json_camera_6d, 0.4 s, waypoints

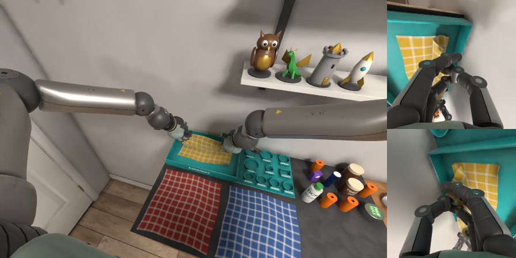R 156 63 741, -2 17 99, -39 91 -16, 0, tips 0 0 143, 23 -8 143, 0 12 150, -23 -6 143. L -34 20 779, 37 25 90, 12 -97 22, 0, tips 0 -3 142, 23 8 142, 0 -15 150, -23 8 143. Base. Camera 649, 0 -72 -69
{"right": {"position": [0.156, 0.063, 0.741], "rotation": [0.922, 0.384, -0.045, -0.386, 0.908, -0.163], "gripper": 0.000, "thumb": [0.000, 0.000, 0.143], "index": [0.023, -0.008, 0.143], "middle": [0.000, 0.012, 0.150], "ring": [-0.023, -0.006, 0.143]}, "left": {"position": [-0.034, 0.020, 0.779], "rotation": [-0.922, -0.029, 0.386, 0.123, -0.967, 0.221], "gripper": 0.000, "thumb": [0.000, -0.003, 0.142], "index": [0.023, 0.008, 0.142], "middle": [0.000, -0.015, 0.150], "ring": [-0.023, 0.008, 0.143]}, "base": [0.000, 0.000, 0.000]}

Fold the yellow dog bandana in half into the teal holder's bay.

{"right": {"position": [0.162, 0.042, 0.748], "rotation": [0.924, 0.381, -0.041, -0.383, 0.920, -0.080], "gripper": 0.000, "thumb": [0.000, 0.011, 0.136], "index": [0.023, -0.008, 0.143], "middle": [0.000, -0.006, 0.142], "ring": [-0.023, -0.005, 0.143]}, "left": {"position": [-0.028, -0.004, 0.784], "rotation": [-0.923, -0.025, 0.384, 0.087, -0.986, 0.144], "gripper": 0.000, "thumb": [0.000, -0.012, 0.137], "index": [0.023, 0.008, 0.143], "middle": [0.000, 0.004, 0.142], "ring": [-0.023, 0.008, 0.142]}, "base": [0.000, 0.000, 0.000]}
